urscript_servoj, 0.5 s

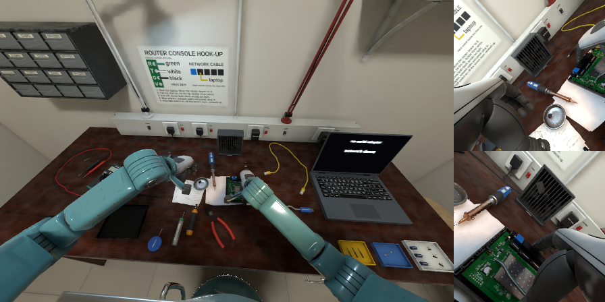R joints 26 10 -47 101 -10 -77 47, 485 -49 767, 8 0 -100, 100 4 8, 96, tips 17 -19 120, 22 110 123, 4 107 125. L joints 34 37 -41 131 23 -92 45, 440 158 884, 0 0 -100, -99 17 0, 50, tips 15 -14 125, 21 -79 125, 4 -79 125. Torso joints 288. Base. Head 3 47. Camera 155 5 1343, 69 4 -73, 6 -100 0
servoj([0.4496, 0.1728, -0.8135, 1.7598, -0.1740, -1.3374, 0.8184]) # right
rq_move(0) # right
set_thumb([0.017, -0.019, 0.120]) # right
set_index([0.022, 0.110, 0.123]) # right
set_middle([0.004, 0.107, 0.125]) # right
servoj([0.5975, 0.6464, -0.7190, 2.2819, 0.3954, -1.6021, 0.7875]) # left
rq_move(121) # left
set_thumb([0.015, -0.014, 0.125]) # left
set_index([0.021, -0.079, 0.125]) # left
set_middle([0.004, -0.079, 0.125]) # left
set_torso([0.288])
set_base([0.000, 0.000, 0.0000])
set_head([0.0602, 0.8147])

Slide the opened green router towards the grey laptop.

servoj([0.4535, 0.1975, -0.8170, 1.7597, -0.1562, -1.3302, 0.8249]) # right
set_thumb([0.015, -0.003, 0.125]) # right
set_index([0.021, 0.096, 0.128]) # right
set_middle([0.004, 0.102, 0.126]) # right
servoj([0.5972, 0.6450, -0.7206, 2.2786, 0.3939, -1.6004, 0.7869]) # left
set_head([0.0577, 0.8148])
